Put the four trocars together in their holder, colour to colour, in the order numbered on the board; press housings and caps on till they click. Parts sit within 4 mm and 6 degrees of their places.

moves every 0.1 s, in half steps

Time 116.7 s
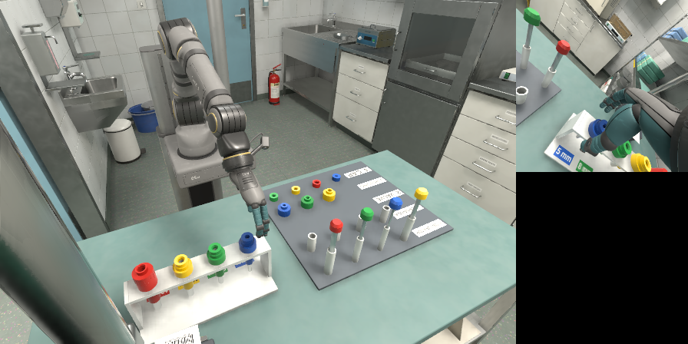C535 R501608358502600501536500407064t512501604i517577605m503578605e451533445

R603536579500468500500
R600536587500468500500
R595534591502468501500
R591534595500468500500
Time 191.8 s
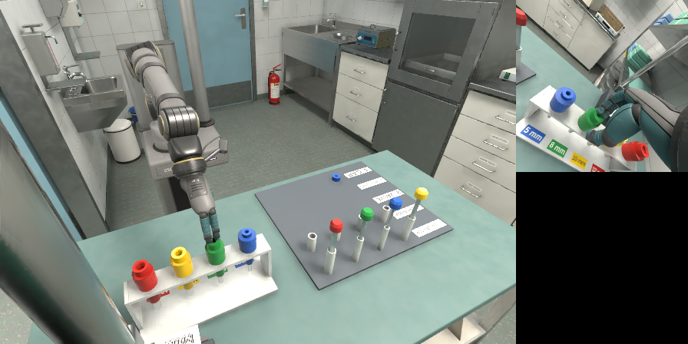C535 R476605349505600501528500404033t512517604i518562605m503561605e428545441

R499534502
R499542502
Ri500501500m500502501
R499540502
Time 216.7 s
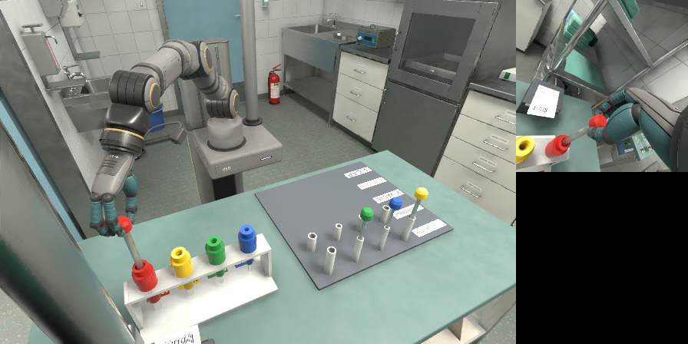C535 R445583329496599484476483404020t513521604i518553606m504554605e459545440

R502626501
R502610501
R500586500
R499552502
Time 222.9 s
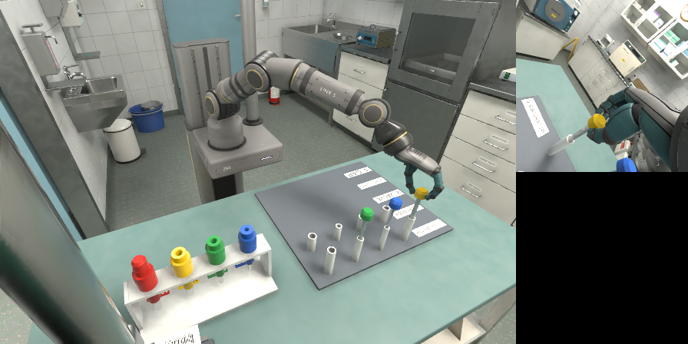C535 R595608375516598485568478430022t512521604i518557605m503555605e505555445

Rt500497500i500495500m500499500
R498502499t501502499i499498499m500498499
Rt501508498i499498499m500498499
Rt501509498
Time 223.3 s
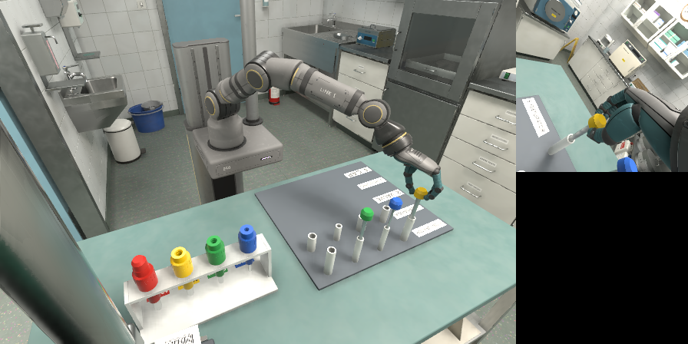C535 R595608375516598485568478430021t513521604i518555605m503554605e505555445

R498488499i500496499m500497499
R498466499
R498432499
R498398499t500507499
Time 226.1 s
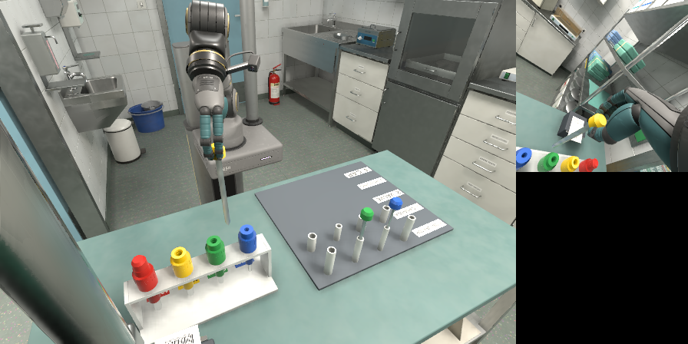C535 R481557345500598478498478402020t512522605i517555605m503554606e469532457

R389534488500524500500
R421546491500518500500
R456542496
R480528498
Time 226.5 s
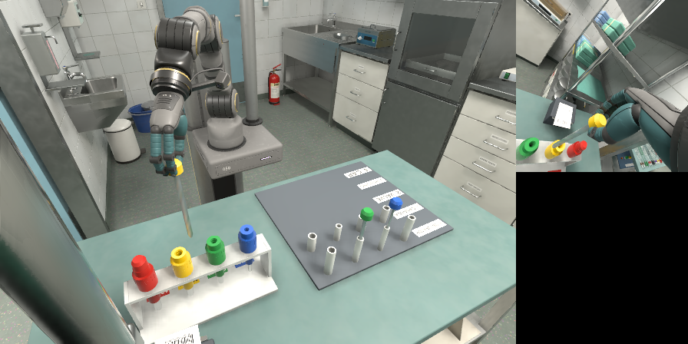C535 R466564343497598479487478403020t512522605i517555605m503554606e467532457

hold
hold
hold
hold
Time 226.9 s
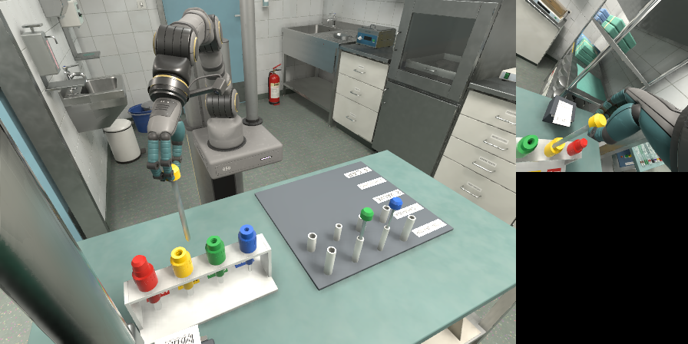C535 R465565343497598479487478403020t512522605i517555605m503554606e466532457

hold
R503500500
hold
R503500500
hold
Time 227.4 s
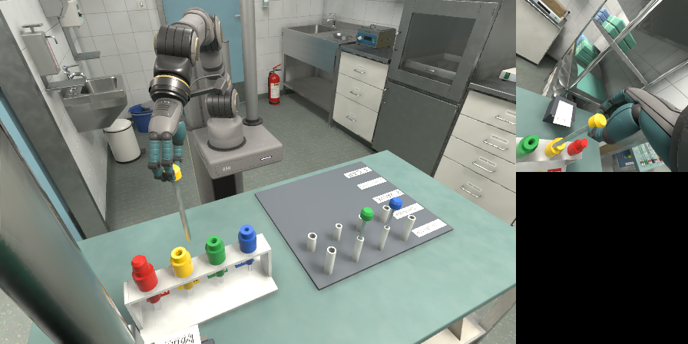C535 R465565343497598479487478403020t512522605i517555605m503554606e466532457

hold
R486500485
R474502472
R469506468
R476508475
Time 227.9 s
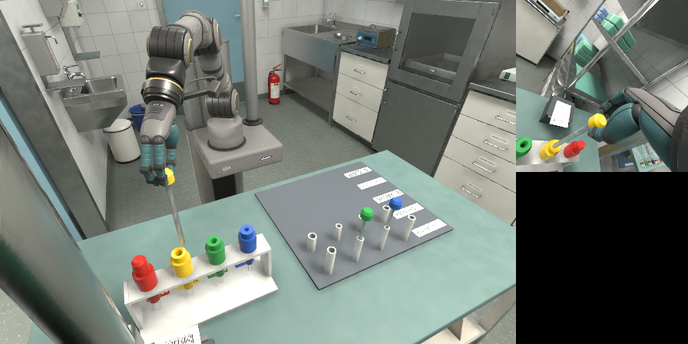C535 R462566340497598479487479403020t512522605i517555605m503554606e465534454

R486512488
R496516495
R501522496
R502530494503500502500
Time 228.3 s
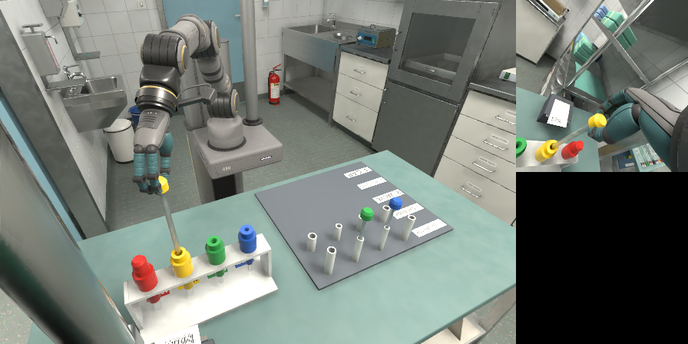C535 R461568339497598479487478403020t512522605i517555605m503554606e465535452

R502546490506500502500
R503566485509500504500e496516475
R502592487508500503500
R501612491
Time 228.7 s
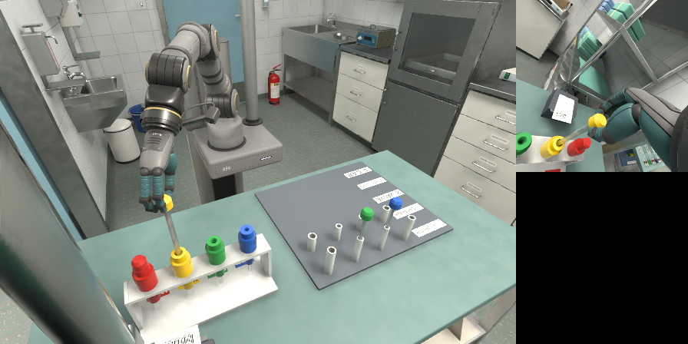C535 R461578337495598483487482402020t512522605i517555605m503554606e464537449

R500626497
R500626500m501496498
R500610500
R500584500
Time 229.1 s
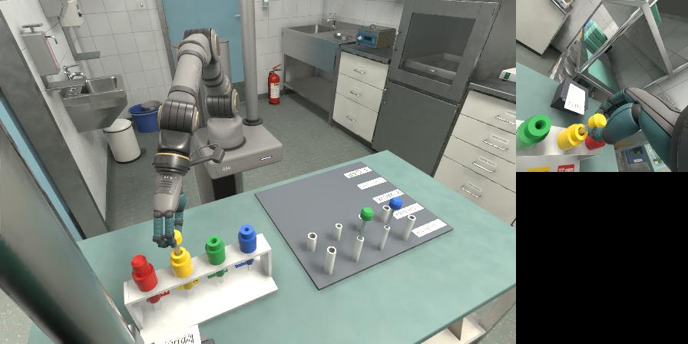C535 R461599336495598483487483402020t512522605i517555605m503554605e465539447

R500552500
hold
Rt499508498
R500500500
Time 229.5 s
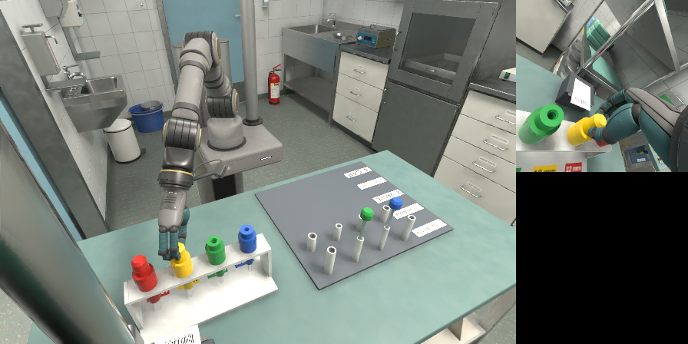C535 R461605336495598483487483402020t512522605i517555605m504554605e465540445

Rt500509498
hold
R500498500t500504499i500498500m500498499
R500496500t500499500i500499500m500499500
R500488500i500501500m500501500
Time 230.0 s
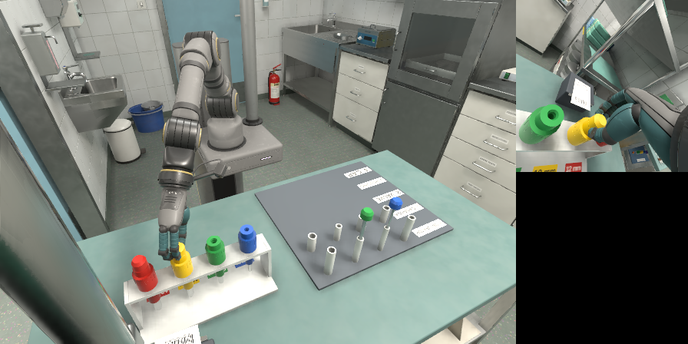C535 R461605336495598483487483402022t512520605i517555605m504554605e465540445

R500478500t500499500i500502500m500502500
R502458501t500498500i500503500m500503500
R504436501t500497500i500503500m500503500
R525424506501496498500t501492500i500508500m500509500
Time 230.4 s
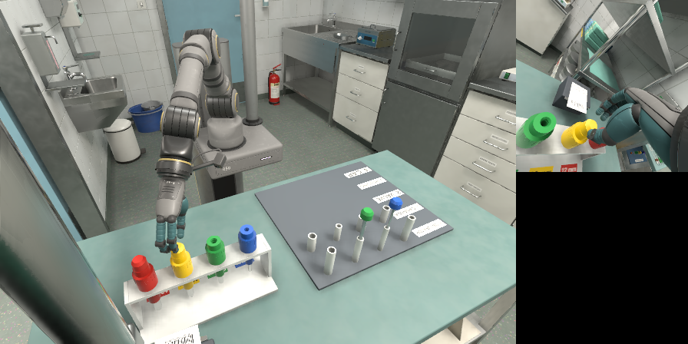C535 R462598337495598483487483402028t511518605i518559605m503558605e465539447

R560426513503488500500t501489500i500513500m500513500
R595442521504482498500i500510500
R619460525506478499500
R627478528506476499500
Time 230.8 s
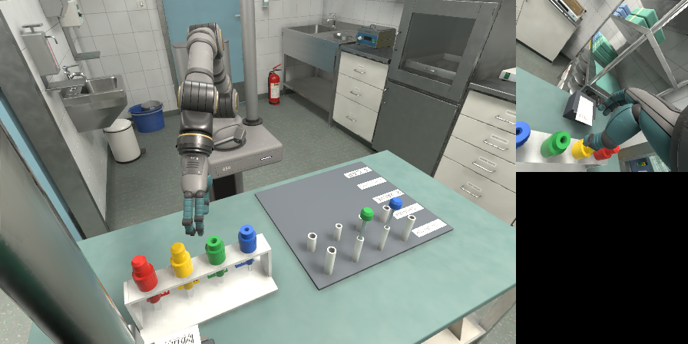C535 R477588340497599485497485401049t512508605i518570605m503570605e468536450

R629490529504474501500
R630494531503474500500
R631496529504474498500
R631500529506474499500
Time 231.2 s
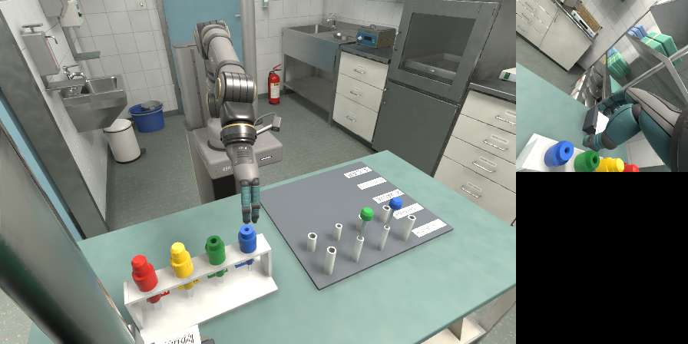C535 R499587345500599487511487402050t512508605i518570605m503570605e472535452

R630502528508474499500
R631504529509474501500
R631506529509474501500
R631510529507474500500
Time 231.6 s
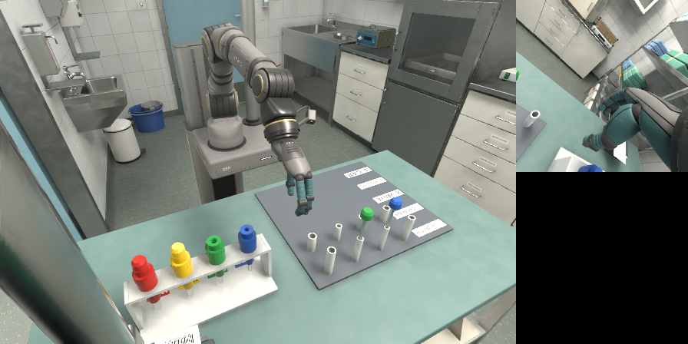C535 R521588350500600492526492404050t512508605i518570605m503570605e477537450

R630512531506476499500e532524476
R629516529506476499500e536528474
R629518529504476501500
R622526528504476501500
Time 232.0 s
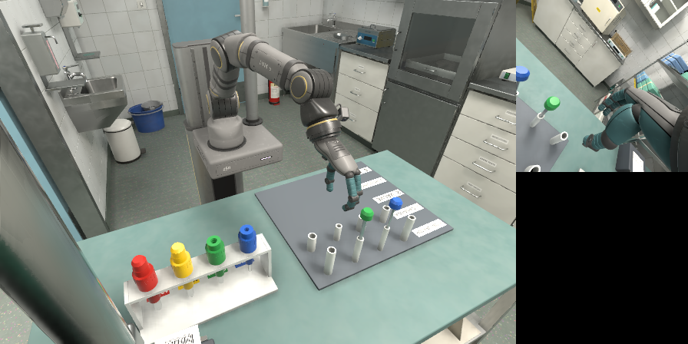C535 R542591355501600495539495408050t512508605i518570605m503570605e483541446

R615536527504478501500
R594546522504482501500
R564550516
R536542508500494500500
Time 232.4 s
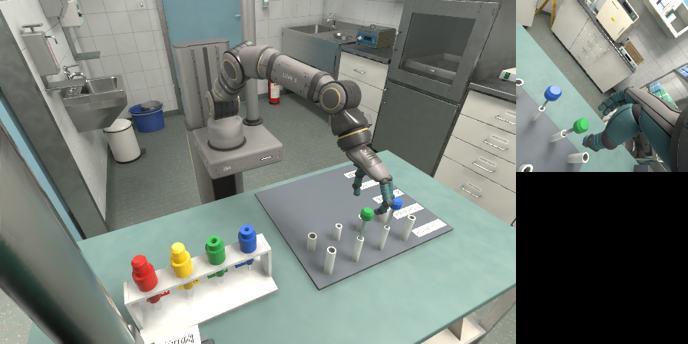C535 R558598359501600497548497412050t512508605i518570605m503570605e491548442

R515526503
hold
hold
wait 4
R496498499
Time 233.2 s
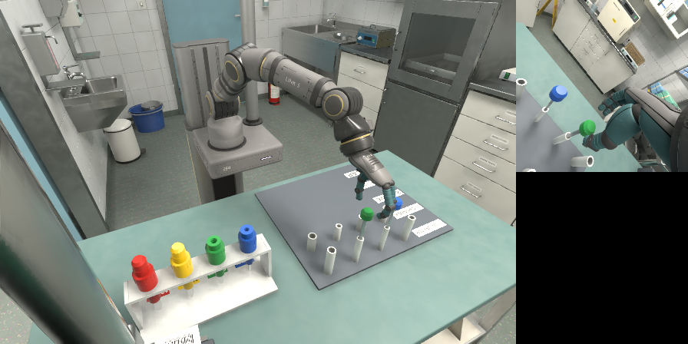C535 R559601359501600497548497413050t512508605i518570605m503570605e492549442

hold
hold
hold
R496522502t500504500i500497500m500497500
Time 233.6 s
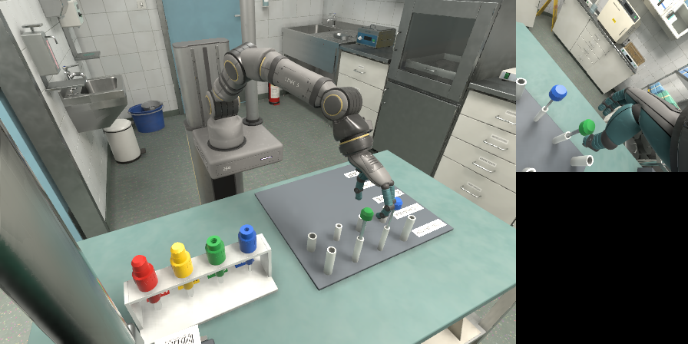C535 R558601359501600497548497413050t512508605i518570605m503570605e492549442

R498544503t500510500i500491500m500491500
R498548503t500513500i500488500m500488500
R499534502t500512500i500488500m500488500
Rt500511500i500489500m500492500
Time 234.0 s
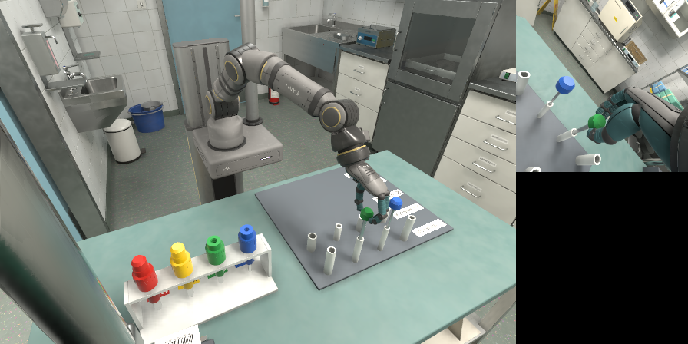C535 R558608360501600497548497413024t512521605i518557605m503557606e492549441

Rt500504500i500495500m500494500
Rt501501499i500499499m500499499
Rt501505498i500497499m500499499
Rt501511497i500495498m500498499
R498500499t501511497i500494498m500497499
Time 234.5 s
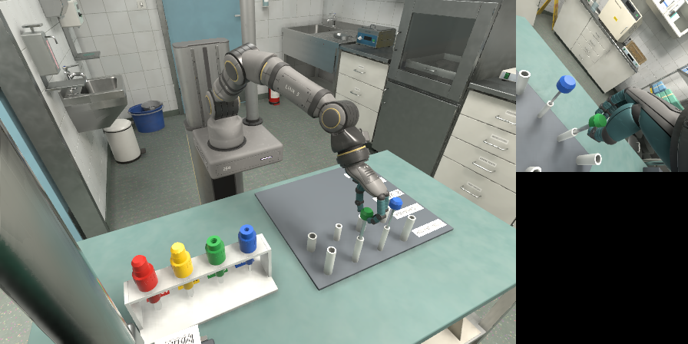C535 R558608360501600497548497413021t513522604i518556605m503555605e492549441

R498488499i500492498m500496499
R498468499
R498436499
R498406499t501510498
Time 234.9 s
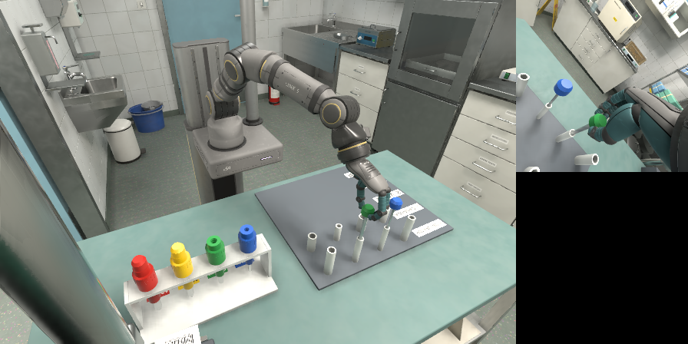C535 R558604359501600497548497413020t513523604i518555605m503555605e492548442

R493386500
R487372498501502498500
R465378495501506498500
R434392490500512500500
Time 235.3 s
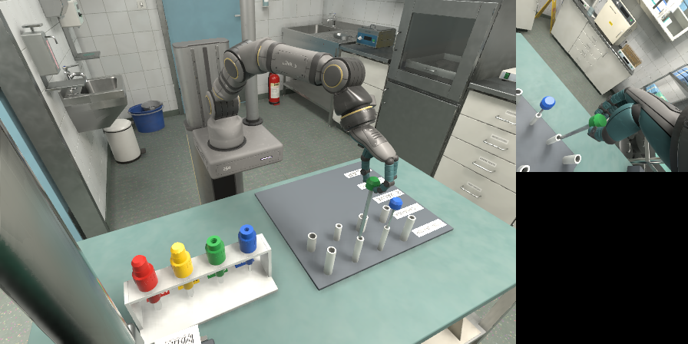C535 R557584359501600497547497412020t513522604i518555605m503555605e492547443

R403414488500518500500
R383430486500522500500
R374444484500524500500
R371450482502524501500
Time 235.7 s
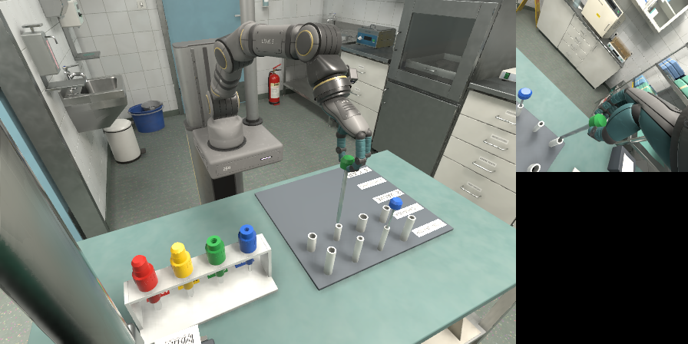C535 R539571357501600497537496407020t513523604i518555605m503555605e485541446

R371454482502526501500
R369454481502526501500
R369458481500528500500
R367458480500528500500
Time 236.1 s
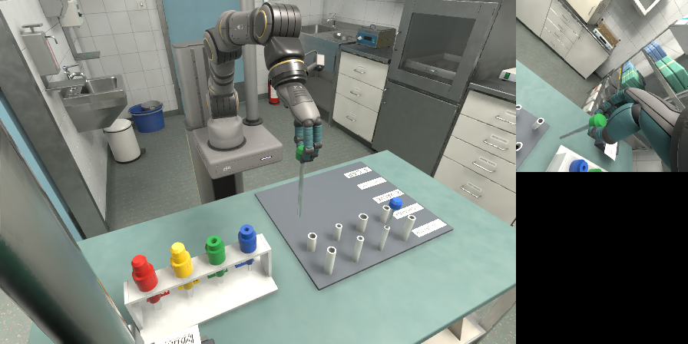C535 R518564354501600497523497403020t513523604i518555605m503555605e478537450

R367466480500528500500
R367472480500528500500
R369488481500528500500
R375508483500528500500
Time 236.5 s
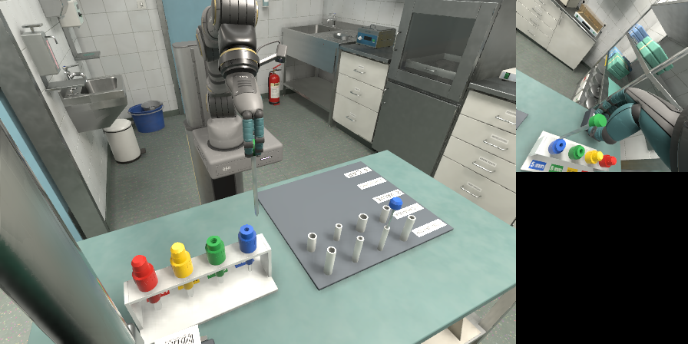C535 R496559351501600497507497400020t513523604i518555605m503555605e473536451

R396528488500524500500
R427540493500518500500
R459540496
hold
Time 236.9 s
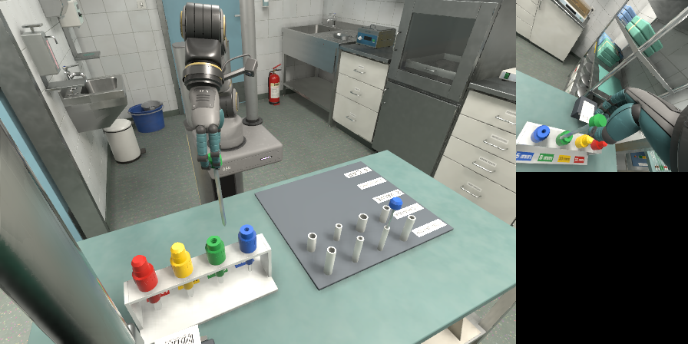C535 R482564349501600497496497400020t513523604i518555605m503555605e469535453

hold
R498502499
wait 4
R501500498
hold
hold
